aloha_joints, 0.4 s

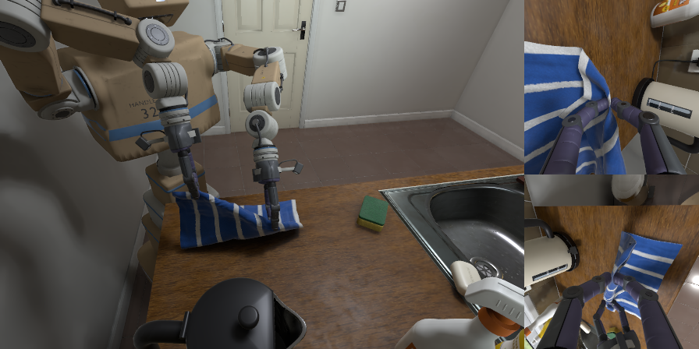R joints 139 8 -119 105 -69 15 35, 459 -169 155, 42 -16 -89, -72 53 -44, 0, tips 0 -7 147, 0 7 148. L joints 100 -5 -102 58 -43 -9 -61, 602 -64 75, 57 -42 -71, 57 -42 71, 0, tips 0 5 147, 0 -10 147. Torso joints 467. Camera 850 -376 540, -53 57 -63, 73 69 1
[1.737, -0.080, -1.787, 1.019, -0.754, -0.149, -1.073, 0.00, 0.000, 0.005, 0.147, 0.000, -0.010, 0.147, 2.425, 0.137, -2.085, 1.824, -1.204, 0.262, 0.612, 0.00, 0.000, -0.007, 0.147, 0.000, 0.007, 0.148, 0.467]

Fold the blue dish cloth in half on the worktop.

[1.735, -0.080, -1.787, 1.017, -0.751, -0.150, -1.074, 0.28, 0.000, 0.026, 0.146, 0.000, -0.026, 0.147, 2.426, 0.139, -2.084, 1.827, -1.203, 0.260, 0.613, 0.00, 0.000, 0.009, 0.140, 0.000, -0.015, 0.137, 0.467]
